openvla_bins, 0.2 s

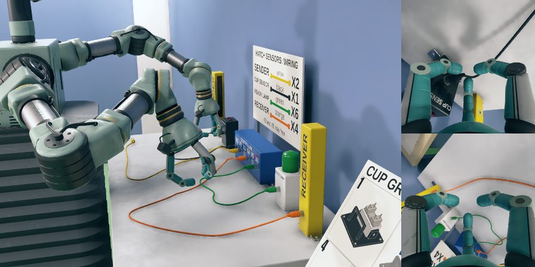R 6 105 1054, 45 88 13, -55 16 82, 34, tips 0 -25 133, 21 12 132, -21 12 133. L 43 7 1759, 19 94 30, -96 24 -14, 23, tips 0 19 132, 17 -10 133, -17 -9 133. Base. Camera 530, -3 -96 -27

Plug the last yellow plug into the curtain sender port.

128 128 128 128 128 128 60 128 128 128 128 128 128 128 128 128 122 122 124 128 128 128 55 128 132 128 131 127 129 125 126 128 128 128 128
